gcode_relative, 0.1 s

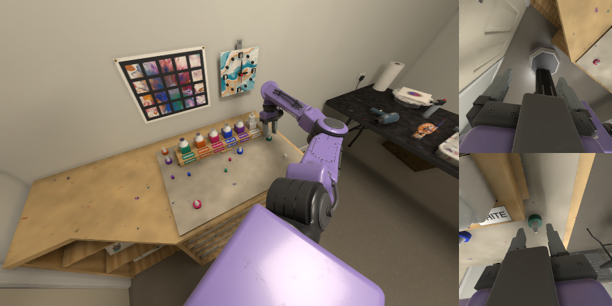R 310 -683 941, -28 12 -95, -40 -92 0, 45. L 360 201 1229, 0 0 -100, 0 -100 0, 94. Base. Head -52 48. Camera 98 -62 1479, 41 -52 -75, -79 -62 0

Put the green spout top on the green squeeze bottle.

T1 G91 G1 X-0.3 Y0.1 Z-5.3
